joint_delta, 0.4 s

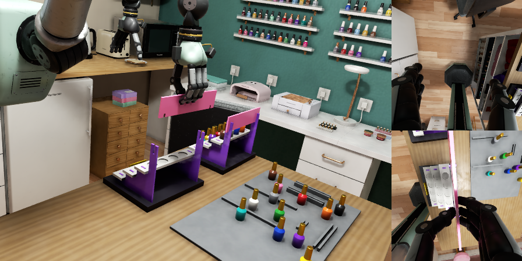R joints 26 140 -17 129 -73 40 -152, 277 -491 1159, 0 -7 -100, -4 -100 7, 0, tips 0 -9 144, 23 8 146, 0 8 146, -23 8 146. L joints 134 7 -128 77 -71 50 -117, 583 79 1159, 0 0 -100, 0 -100 0, 126, tips 0 76 145, 23 -74 147, 0 -74 147, -23 -74 147. Torso joints 731. Base. Camera -432 -1034 1397, 77 54 -34, 61 -78 14

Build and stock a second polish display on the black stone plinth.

R497499502499500500501500t500527484i500482491m500485493r500483491 L499499498496500502498500 B477500500
